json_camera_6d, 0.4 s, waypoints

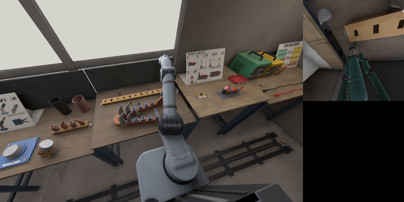R 174 -191 1042, 24 40 88, -69 71 -13, 39. Base. Camera 728, 0 -65 -76
{"arm": {"position": [0.174, -0.191, 1.042], "rotation": [0.681, 0.577, -0.452, -0.691, 0.711, -0.133], "gripper": 0.039}, "base": [0.000, 0.000, 0.000]}

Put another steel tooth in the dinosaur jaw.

{"arm": {"position": [0.175, -0.190, 1.045], "rotation": [0.681, 0.578, -0.450, -0.690, 0.712, -0.131], "gripper": 0.039}, "base": [0.000, 0.000, 0.000]}
